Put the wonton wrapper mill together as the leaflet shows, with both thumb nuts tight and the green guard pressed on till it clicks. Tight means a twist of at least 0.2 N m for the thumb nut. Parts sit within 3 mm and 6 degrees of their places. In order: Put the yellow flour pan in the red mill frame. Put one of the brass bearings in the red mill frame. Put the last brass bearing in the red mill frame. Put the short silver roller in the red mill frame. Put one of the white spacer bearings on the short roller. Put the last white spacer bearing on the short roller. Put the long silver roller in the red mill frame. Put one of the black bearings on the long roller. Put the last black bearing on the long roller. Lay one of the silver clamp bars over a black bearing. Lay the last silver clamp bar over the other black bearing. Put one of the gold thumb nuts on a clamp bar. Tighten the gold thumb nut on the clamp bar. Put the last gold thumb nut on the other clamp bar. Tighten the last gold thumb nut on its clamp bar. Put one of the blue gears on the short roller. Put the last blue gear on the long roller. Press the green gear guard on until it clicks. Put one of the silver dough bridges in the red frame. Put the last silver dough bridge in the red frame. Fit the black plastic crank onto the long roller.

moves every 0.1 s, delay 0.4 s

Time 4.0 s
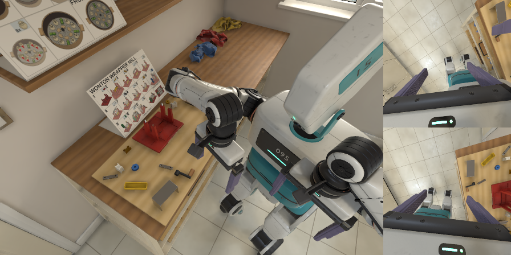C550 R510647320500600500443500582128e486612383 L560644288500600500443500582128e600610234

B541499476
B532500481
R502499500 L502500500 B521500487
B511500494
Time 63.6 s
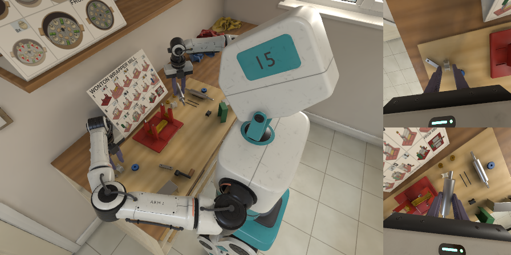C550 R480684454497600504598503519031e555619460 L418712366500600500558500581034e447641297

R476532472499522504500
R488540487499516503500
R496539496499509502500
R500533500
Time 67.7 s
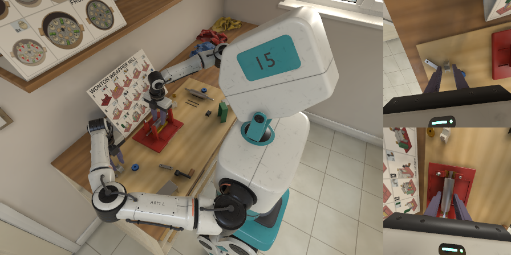C550 R458703428492600504585509448039e535623447 L418716366500600500558500581034e447643298

R522505555498509498500
R522516555499510498500e518509517
R521523552499510497500e514511514
R519526548499508498500
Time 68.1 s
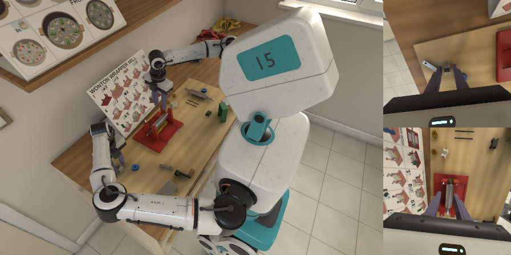C550 R464687441494600503579506439034e543619452 L417720366500600500558500582034e447644298

R516528541500507498500
R512526532500505499500
R508520521500503499500
R505514512
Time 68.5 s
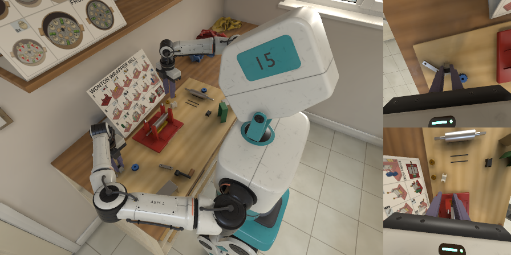C550 R473694465498600501570502428034e550625460 L417720366500600500558500581018e447644298

R502509505501501500500
R501506502
hold
hold
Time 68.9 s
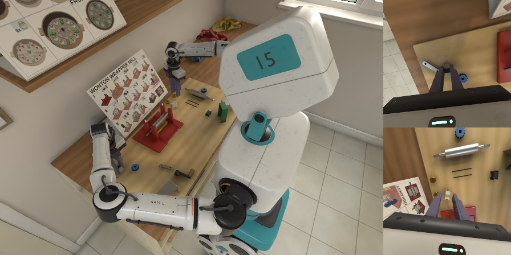C550 R478705477500600500565500424034e551630462 L417720366500600500558500581018e447644298

hold
hold
hold
L500492500
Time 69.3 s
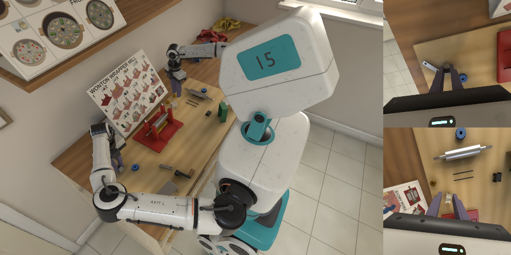C550 R479707478500600500564500423034e551631462 L417720366500600500558500581018e447644298

L501482501
L504468506
L509457512
L516454523500499500500
L522458532500498500500
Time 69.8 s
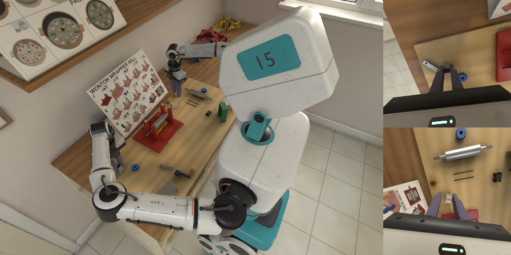C550 R479707478500600500564500423034e551631462 L417717367500600500558500581018e447643298

R500501500 L527464539500497500500
L529471543500497500500
L531477546500497500500
L532482546500497500500
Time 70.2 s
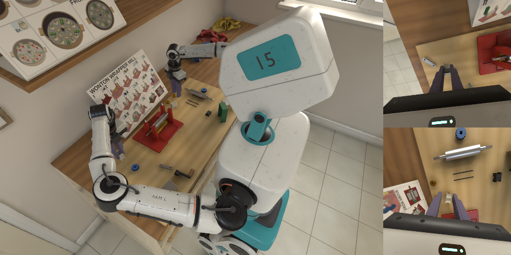C550 R479707478500600500564500423034e551631462 L424697376500600500557500582018e449634305

L531487545501498500500
L529492542501499500500
L523498533
L516503524
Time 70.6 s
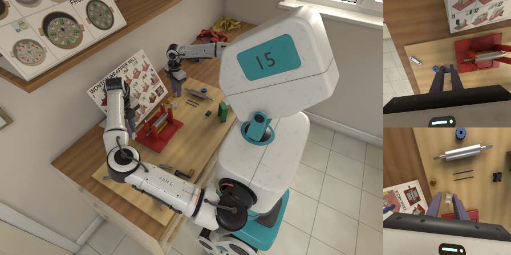C550 R479707478500600500564500423034e551631462 L438686396500600500553500585018e457629324

L509507515
L504509508
L502509503
L501507500
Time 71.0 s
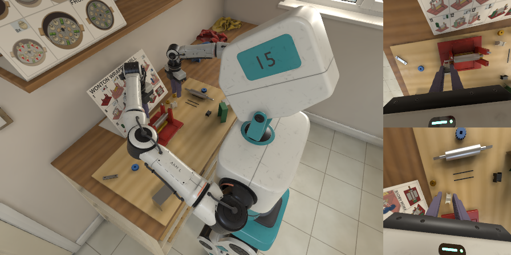C550 R479707478500600500564500423034e551631462 L448685410500600500552500586018e464628337

L500505500
L499504500
hold
L500501500
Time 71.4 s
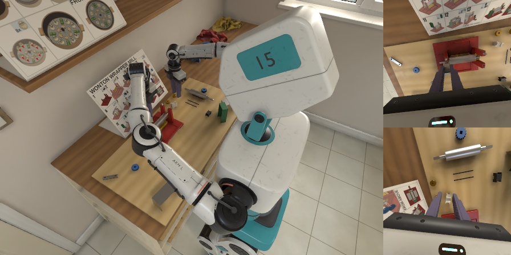C550 R479707478500600500564500423034e551631462 L450689413500600500552500585018e466631340

hold
hold
hold
L500503500500499500500
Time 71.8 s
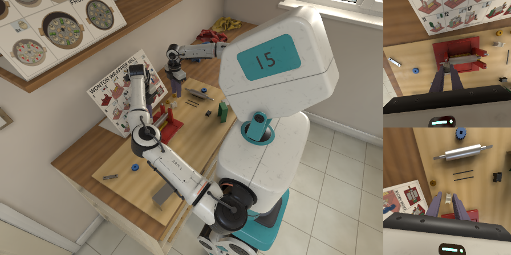C550 R479707478500600500564500423034e551631462 L450690413500600501552499585018e466631340

L500506500
L500508500
L500509500499500500500
L500514500
L501519500
L500520500
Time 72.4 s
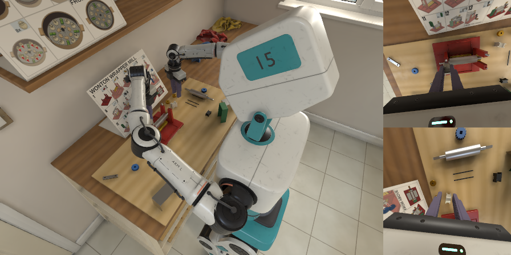C550 R479707478500600500564500423034e551631462 L450692413500600500551500586018e466632340

L500519500
L500515500
L500511500
L500506500
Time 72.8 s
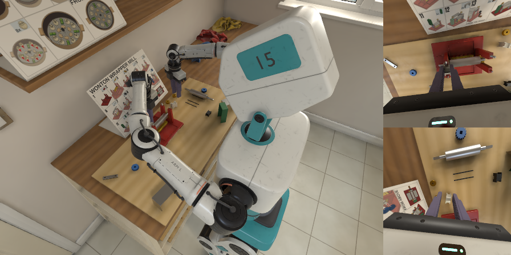C550 R479707478500600500564500423034e551631462 L450700413500600500551501586018e465636340

L500503500
L500502500
hold
hold
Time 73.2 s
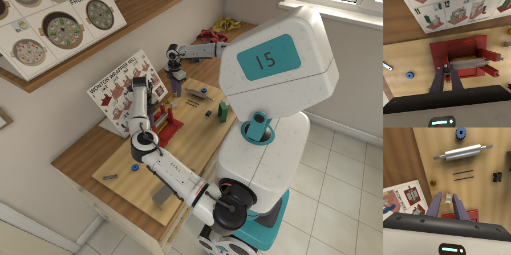C550 R479707478500600500564500423034e551631462 L450705413500600500551500586018e464639340

hold
L500500500500500500515
L500500500500500500508
hold
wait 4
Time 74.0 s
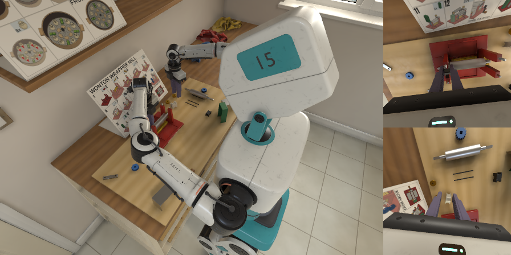C550 R479707478500600500564500423034e551631462 L450705413500600500551500586018e464639340

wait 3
R496504494 L500493500
R492508488 L500485500
R491510486 L500476500
R492509488 L501467497
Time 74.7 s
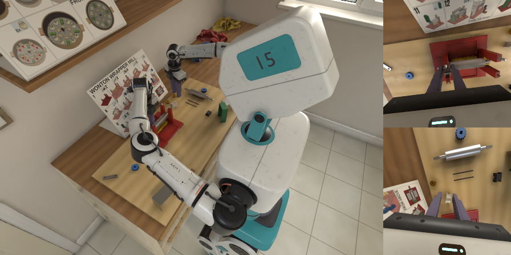C550 R479707478500600500564500423034e551631462 L450705413500600500551500586026e464639340

R495507492 L502457489e499474489
R497504495 L502451478
L503458463500500500500
R499500499 L505470450
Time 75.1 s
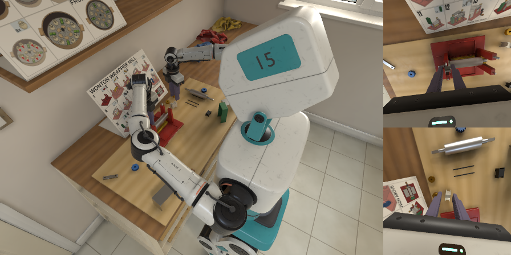C550 R475710473500600500564500423034e548632461 L450697413500600500551500586026e465634340

L505484443
L505495442
L505507450
L504515462
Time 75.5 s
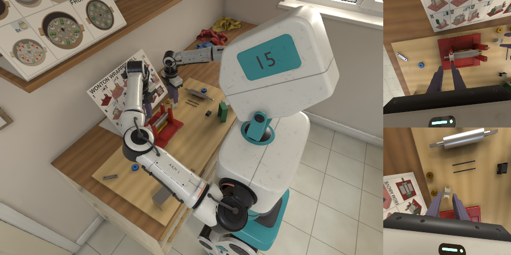C550 R474712472500600500564500423034e547632461 L451678401499600500551500586026e458622323

L503517477
L502515489
L501511495
L500507498e500500497
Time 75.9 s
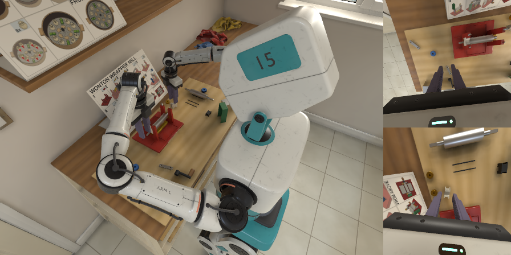C550 R474712471500600500564500423034e547633461 L453677377499600501551500586026e452623301

hold
hold
hold
hold
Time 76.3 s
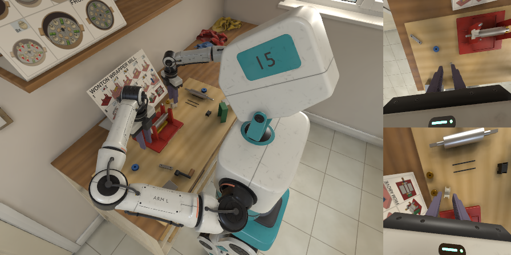C550 R474712472500600500564500423034e547633461 L454683373500600500551500586026e451625298

L500501500
hold
hold
hold
R500505500499499500500
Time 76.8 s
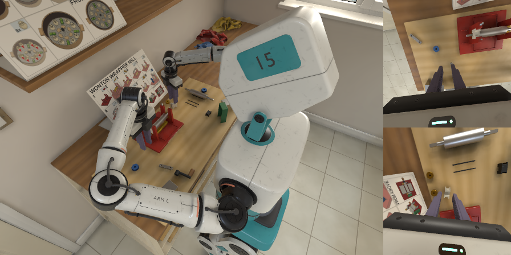C550 R474712472500600500564500423034e547633461 L454683372500600500551500586026e451625298

R501510500
R501513501
R501515501
R500513500
R499510500
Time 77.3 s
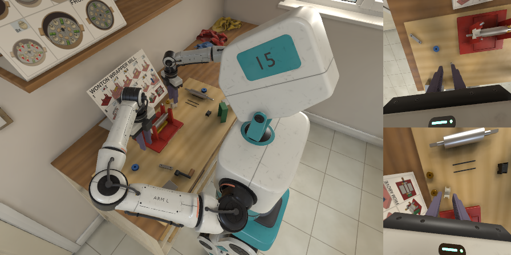C550 R474713471500600500565500424034e547634461 L454684372500600500551500586026e451625298

R500506500
R500503500
hold
R500501500
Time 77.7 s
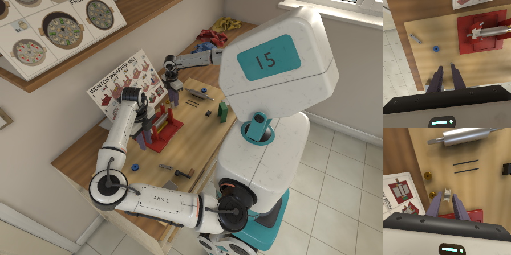C550 R474719472500600500565500424034e547636461 L454684372500600500551500586026e451625298

R500500500500500500475
hold
hold
hold
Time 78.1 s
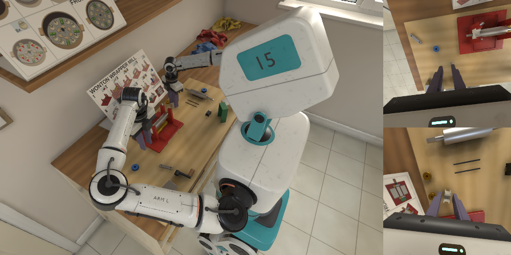C550 R474721472500600500565500424034e547637461 L454684372500600500551500586026e451625298

hold
hold
hold
hold
R500493499500501500500
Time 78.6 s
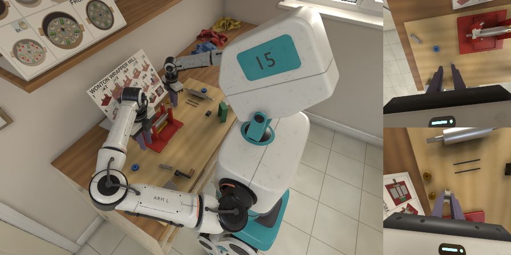C550 R474720472500600500565500424018e547637461 L454684372500600500551500586026e451625298

R501485498500504500500
R504480492500513500500e507484500 L500500500501500500500
R507479484500523500500
R505478481500529500500
R503480481499532500500
R500481482499534499500
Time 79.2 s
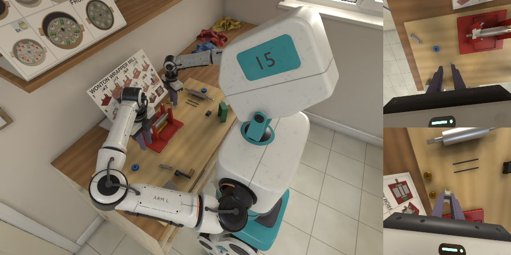C550 R475716471500600500560500420018e548633461 L454684373500600500551500586026e451625298

R499482483500534499500
R497481482500533500500e497483492
R495480482500532500500
R493476480500532500500
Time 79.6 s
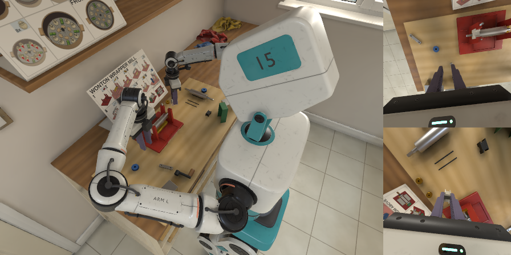C550 R477707463499600500519500402018e551626460 L454684373500600501551499586026e451625297

R491474478500529500500
R488474477500517500500
R487477478499506500500
R489484483
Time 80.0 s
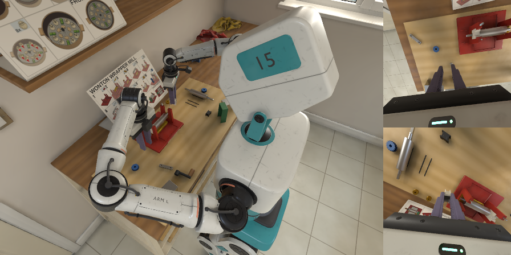C550 R475699456499600500475500403018e550620458 L454684372500600501551499586026e451625297

R491492488500500500500
R493501492
R496508495
R498508498
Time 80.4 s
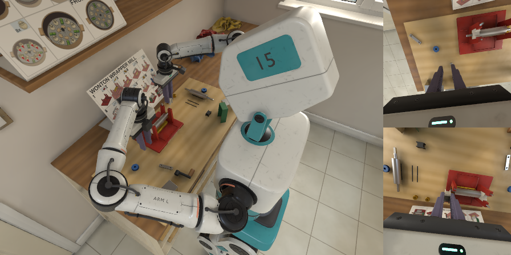C550 R470687445499600500449499414018e544614451 L454684372500600501551499586026e451625298

R500507500
R500505500
R500504500
hold
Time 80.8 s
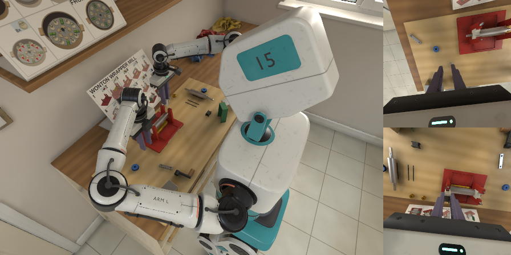C550 R467688442500600500449500414018e542615449 L454684373500600501551499586026e451625297

hold
hold
R500501500
hold
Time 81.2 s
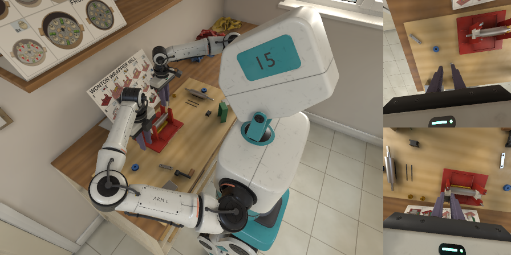C550 R467690442499600500449500414018e542616450 L454684373500600501551499586026e451625297

hold
hold
R500502501
R500505501500500499500
R500508500
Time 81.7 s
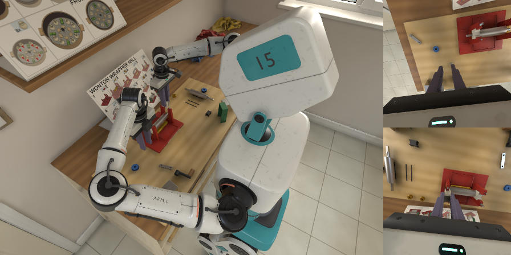C550 R467690442499600500449500414018e542616450 L454684373500600501551499586026e451625297

R500510500
R500514500
R500518500
R500520500e498504501
R500519500
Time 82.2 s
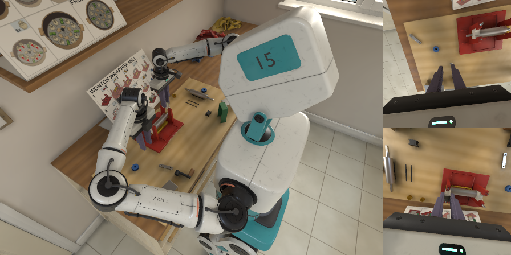C550 R467693442500600500449500414018e541617450 L454684373500600501551499586026e451625297

R500514500
R500510500 L500500500
R500506500
R500504500
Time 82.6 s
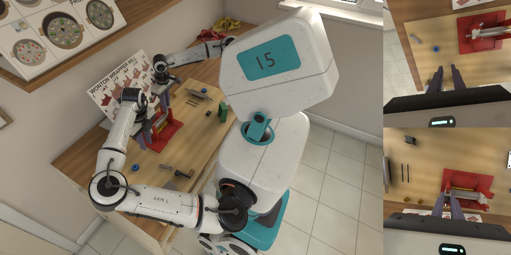C550 R467701442500600500449500414018e540619451 L454684373500600501551499586026e451625297

hold
hold
R500500500500500500515
R500500500500500500508
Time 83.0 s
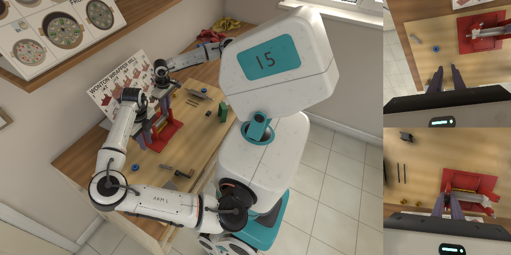C550 R467705442500600500449500414018e540621451 L454684372500600501551499586026e451625297

hold
hold
hold
hold
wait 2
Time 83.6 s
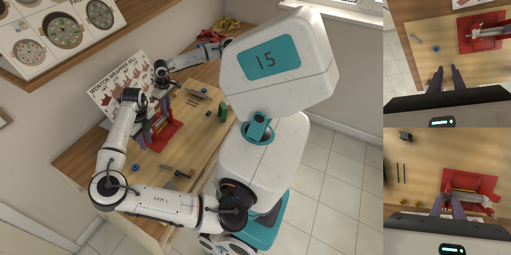C550 R467705442500600500449500414033e540621451 L454684372500600501551499586026e451625297

R500493500
R500485500
R500473500
R502464503
R511460514501500500500
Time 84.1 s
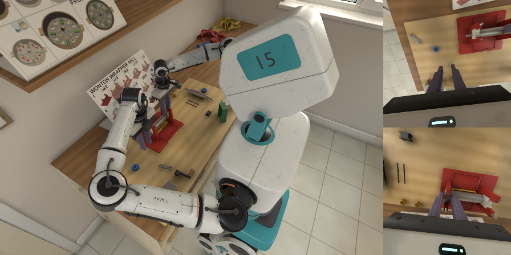C550 R467704442500600500449500414026e540621451 L454684373500600501551499586026e451625297

R522461526501500499516
R532475538501500499500
R538493546502500499500
R540507549502500498500e535503519
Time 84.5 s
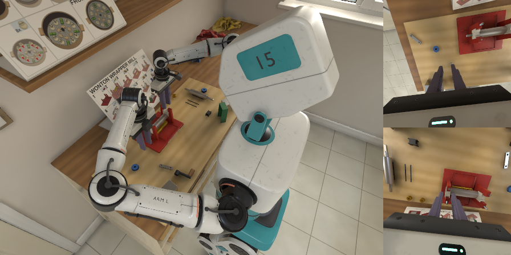C550 R468692443500600500449500414026e542617450 L454684372500600501551499586026e451625297

R539514548502500498500e534513520
R538520546502500498500e532520520
R537525545502500498500e530520517
R534529543502500499500e528524516
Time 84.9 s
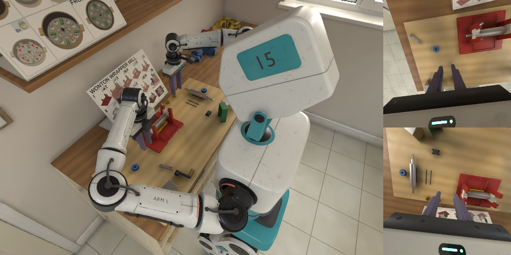C550 R485684464501600503449503414042e559613459 L454684373500600501551499586026e451625297

R532533539502500499500
R526534532
R519532524
R512526515501500499500
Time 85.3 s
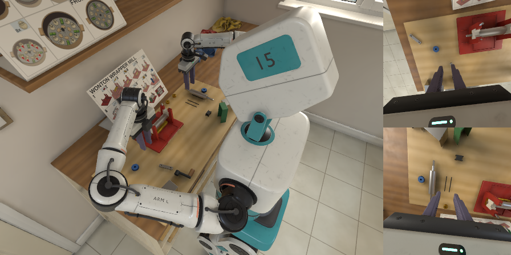C550 R501695484503600505449506414042e573623467 L454683373500600501551499586026e451625297

R506518507
R502511502e503509502
R500506500e503509502
R500503500
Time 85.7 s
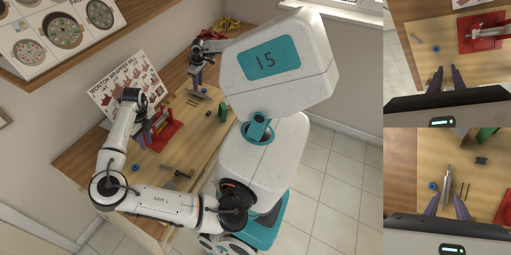C550 R510709495504600507449508414042e579630470 L454684373500600501551499586026e451625297

hold
hold
hold
hold
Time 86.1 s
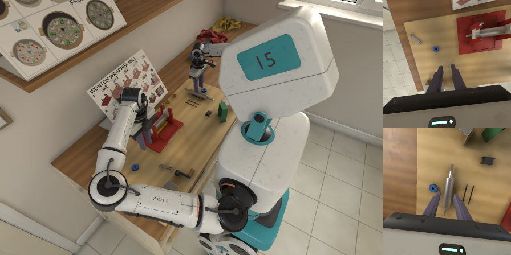C550 R511712496504600507449508414042e580633471 L454683373500600501551499586026e451625297

R500506501501500500500
R499512501502500500500
R500518501
R500520500
R500518500
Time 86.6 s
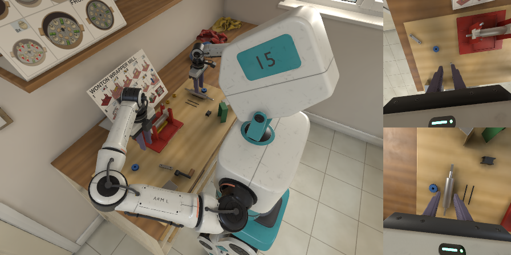C550 R511713496504600508449509414042e580634471 L454684372500600501551499586026e451625297

R499512500
R500507500
R500504500
hold
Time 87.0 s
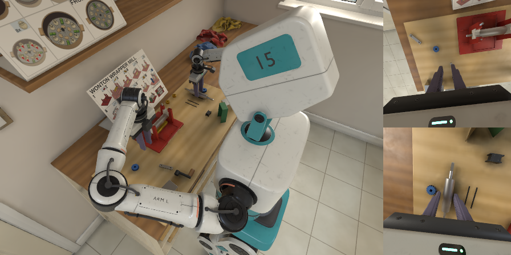C550 R511721496505600509449510415042e579637471 L454684373500600501551499586026e451625297

hold
R500500500500500500480
hold
hold
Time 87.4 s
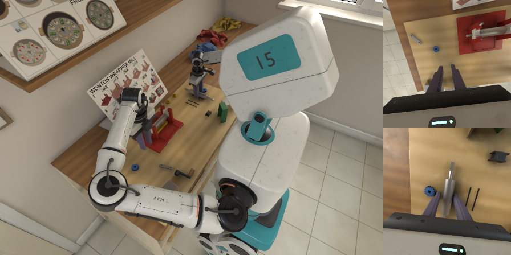C550 R511724496505600509449510415042e578637472 L454684372500600501551499586026e451625297

hold
hold
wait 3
R499491500500501500500
R498480498500502500500
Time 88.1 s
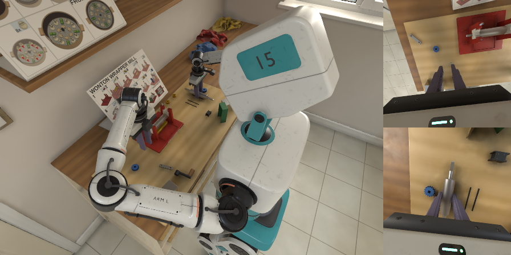C550 R511724496505600509449510415031e578637472 L454684372500600501551499586026e451625297

R492463491500508502500
R486451482500514503500
R478449472501520503500e489476493
R472454464500524503500e482475491
R469459460500527504500e478478490
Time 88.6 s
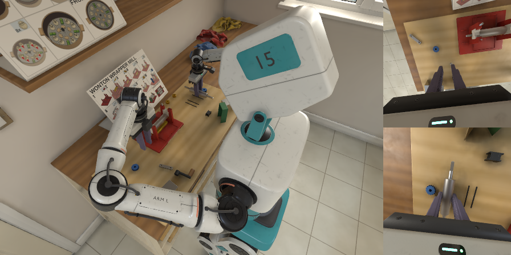C550 R510715494504600508444509418031e579635471 L454684373500600501551500586026e451625297

R467463457500529505500e476479488
R465468455499531505500e473480486
R464471453499532505500e470480483
R463475452498532505500e468481480
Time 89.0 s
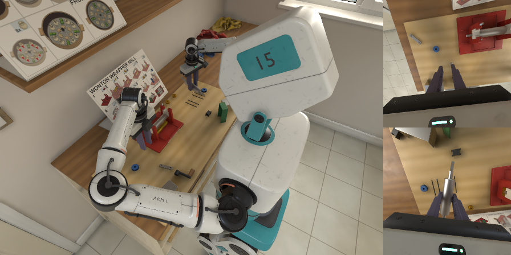C550 R498695480501600508418506443031e572625468 L454684373500600501551500586026e451625297

R462479451498532506500
R461486450498531505500
R461494449498529504500
R462507451498526504500
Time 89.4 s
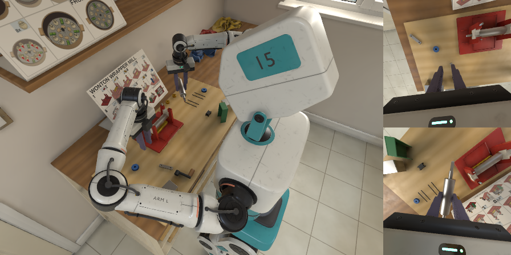C550 R482682459497600507401498488031e559616460 L454684373500600501551500586026e451625298

R466520456498523504500
R477532471498518504500
R488538486498513503500
R496532495499507502500
